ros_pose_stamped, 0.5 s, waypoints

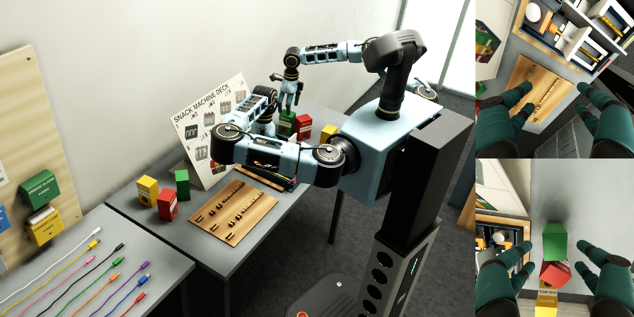R 585 -191 934, 0 0 -100, 35 -94 0, 63, tips 18 -40 131, 19 40 131, -19 40 131, -19 -40 131. L 409 135 952, -12 12 -99, -73 -69 0, 64, tips 19 40 131, 19 -40 131, -19 -40 131, -19 40 131. Base. Camera -464 1039 1948, 58 -52 -63, -67 -75 1
right_pose: {position: {x: 0.5849, y: -0.1912, z: 0.9344}, orientation: {x: 0.985, y: 0.175, z: 0.002, w: 0.002}}
right_gripper: {position: 0.0635}
right_thumb: {thumb_x: 0.0185, thumb_y: -0.0401, thumb_z: 0.1308}
right_index: {index_x: 0.0186, index_y: 0.0396, index_z: 0.1309}
right_middle: {middle_x: -0.0186, middle_y: 0.0396, middle_z: 0.1309}
right_ring: {ring_x: -0.0186, ring_y: -0.0396, ring_z: 0.1313}
left_pose: {position: {x: 0.4092, y: 0.1346, z: 0.9518}, orientation: {x: -0.915, y: 0.395, z: 0.080, w: 0.033}}
left_gripper: {position: 0.0638}
left_thumb: {thumb_x: 0.0185, thumb_y: 0.0399, thumb_z: 0.1312}
left_index: {index_x: 0.0186, index_y: -0.0401, index_z: 0.1310}
left_middle: {middle_x: -0.0186, middle_y: -0.0397, middle_z: 0.1312}
left_ring: {ring_x: -0.0186, ring_y: 0.0399, ring_z: 0.1311}
base: {forward: 0.0000, left: 0.0000, turn_left: 0.000}

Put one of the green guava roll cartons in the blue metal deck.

right_pose: {position: {x: 0.5849, y: -0.1916, z: 0.9344}, orientation: {x: 0.984, y: 0.175, z: 0.002, w: 0.001}}
right_gripper: {position: 0.0639}
right_thumb: {thumb_x: 0.0185, thumb_y: -0.0403, thumb_z: 0.1308}
right_index: {index_x: 0.0186, index_y: 0.0403, index_z: 0.1307}
right_middle: {middle_x: -0.0186, middle_y: 0.0400, middle_z: 0.1310}
right_ring: {ring_x: -0.0186, ring_y: -0.0400, ring_z: 0.1313}
left_pose: {position: {x: 0.4368, y: 0.2263, z: 0.9561}, orientation: {x: -0.998, y: 0.011, z: 0.062, w: 0.002}}
left_gripper: {position: 0.0642}
left_thumb: {thumb_x: 0.0185, thumb_y: 0.0400, thumb_z: 0.1312}
left_index: {index_x: 0.0186, index_y: -0.0404, index_z: 0.1310}
left_middle: {middle_x: -0.0186, middle_y: -0.0405, middle_z: 0.1311}
left_ring: {ring_x: -0.0186, ring_y: 0.0396, ring_z: 0.1308}
base: {forward: 0.0001, left: 0.0000, turn_left: 0.000}
